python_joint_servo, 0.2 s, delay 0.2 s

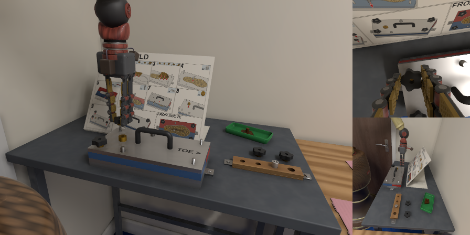R joints -3 13 36 95 0 36 -167, 557 27 99, 0 0 -100, -18 -98 0, 33. Torso joints 246. Camera 17 -252 320, 92 19 -35, 21 -98 3
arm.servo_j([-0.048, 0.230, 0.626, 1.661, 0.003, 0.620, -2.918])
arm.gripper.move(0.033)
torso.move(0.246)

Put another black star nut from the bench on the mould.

arm.servo_j([-0.049, 0.244, 0.634, 1.656, 0.003, 0.602, -2.916])
arm.gripper.move(0.024)
